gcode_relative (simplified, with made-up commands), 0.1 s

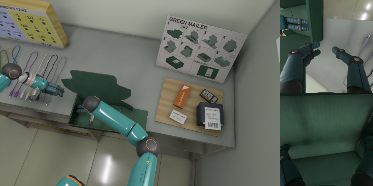R 516 51 852, 15 14 -98, -10 99 13, 126, tips 0 -99 128, 12 98 131, -12 97 132. L 539 249 946, 8 -51 -85, -6 85 -52, 30, tips 0 23 145, 12 -25 146, -12 -23 146. Base. Camera 229 -231 1855, 41 7 -91, 23 -97 3

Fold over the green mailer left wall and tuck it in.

T2 G91 G1 X15.0 Y3.6 Z-0.7 A-2.3 B0.0 C0.0 S24.2
T2 M100 (index) 0.0 1.2 0.4
